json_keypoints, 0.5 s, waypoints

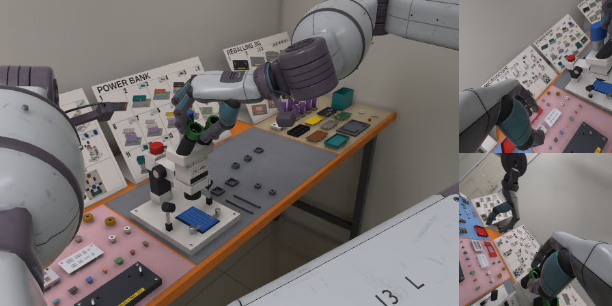R 650 165 288, 54 1 -84, 74 48 47, 24, tips 21 35 153, 30 79 154, 6 81 154. L 726 419 224, 0 0 -100, -94 33 0, 42, tips 21 -27 153, 30 -89 155, 6 -89 154. Base. Camera 129 645 608, 59 -66 -47, -75 -66 -2
{"right": {"points": [585.5, 163.6, 389.0, 633.8, 153.8, 277.3, 666.4, 175.2, 298.3], "thumb": [20.6, 35.5, 152.6], "index": [30.2, 79.2, 154.2], "middle": [6.0, 81.3, 154.3]}, "left": {"points": [725.9, 418.9, 344.4, 696.6, 429.2, 224.4, 754.8, 408.8, 224.3], "thumb": [21.1, -26.8, 153.0], "index": [30.1, -88.9, 154.6], "middle": [6.0, -88.9, 154.3]}, "base": [0.0, 0.0, 0.000]}

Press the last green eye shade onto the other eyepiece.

{"right": {"points": [589.0, 163.0, 383.6, 642.8, 156.9, 275.4, 664.4, 171.1, 289.3], "thumb": [22.6, 51.5, 148.6], "index": [29.6, 70.5, 151.9], "middle": [6.5, 74.0, 151.4]}, "left": {"points": [725.8, 418.8, 344.5, 696.3, 429.1, 224.6, 754.8, 408.6, 224.4], "thumb": [21.0, -27.0, 153.0]}}
